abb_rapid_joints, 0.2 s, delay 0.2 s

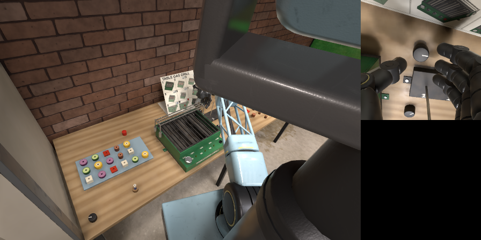R joints 13 73 -5 47 4 59 45, 941 -239 71, 0 -2 -100, 48 -88 2, 47, tips 0 -36 175, 30 34 178, 0 34 178, -30 34 178. Torso joints 597. Base. Camera -72 294 947, 69 -26 -68, -27 -96 9
MoveAbsJ [13.0,73.0,-4.9,47.3,4.4,59.3,44.7], vmax, fine, tool0;
g_MoveTo 46.6;
Set_thumb [0.0,-35.8,175.5];
Set_index [30.3,34.0,178.1];
Set_middle [0.0,34.1,177.8];
Set_ring [-30.3,33.8,178.0];
Set_torso [597.1];
Set_base [0.0,0.0,0.0];

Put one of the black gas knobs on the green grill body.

MoveAbsJ [12.9,76.8,-5.2,44.8,4.8,58.1,46.4], vmax, fine, tool0;
g_MoveTo 47.0;
Set_thumb [0.0,-36.2,175.6];
Set_index [30.3,34.2,178.2];
Set_middle [0.0,33.5,178.2];
Set_ring [-30.3,34.0,178.1];
Set_base [-0.1,0.0,0.0];
